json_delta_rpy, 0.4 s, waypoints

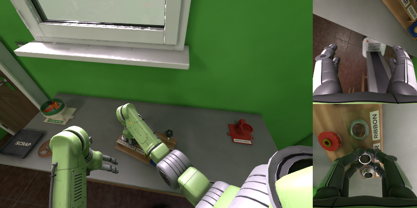R 522 27 81, 0 0 -100, -69 73 0, 3, tips 19 -8 147, 18 11 147, -18 13 147, -18 -11 147. L 344 183 202, 0 0 -100, 0 -100 0, 126, tips 18 74 147, 18 -74 147, -18 -74 147, -18 74 147. Base. Camera 111 -17 813, 67 -15 -73, -22 -98 0

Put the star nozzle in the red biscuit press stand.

{"right": {"position": {"x": -1.2, "y": -10.7, "z": 50.1}, "grip": 0.00, "thumb": {"thumb_x": 0.0, "thumb_y": 8.2, "thumb_z": -4.7}, "index": {"index_x": 0.0, "index_y": -15.1, "index_z": -6.8}, "middle": {"middle_x": 0.0, "middle_y": -15.5, "middle_z": -5.9}, "ring": {"ring_x": 0.0, "ring_y": 15.3, "ring_z": -6.0}}, "left": {"position": {"x": -1.0, "y": -0.3, "z": 0.4}, "rotation": {"roll": 0.0, "pitch": -0.1, "yaw": 0.0}}, "base": {"forward": -0.6, "left": 0.5, "turn_left": 0.0}}
